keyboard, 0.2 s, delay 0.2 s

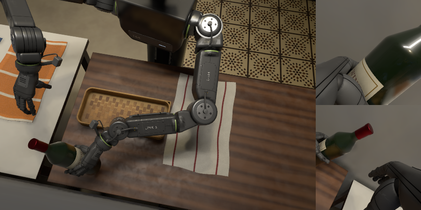R -361 688 307, 0 100 0, -37 0 -93, 81, tips 13 -10 103, 18 89 104, 3 90 105, -11 90 102, -24 88 86. L -282 818 138, -91 42 0, 2 6 100, 65, tips 10 1 104, 17 -81 106, 2 -73 106, -11 -75 102, -24 -87 87. Base. Camera 973, 2 92 39, 100 -2 0

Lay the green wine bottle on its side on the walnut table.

L> d28 f4 s4 k1 l8 x15 thumb 2 0 -1 little -1 -1 -1
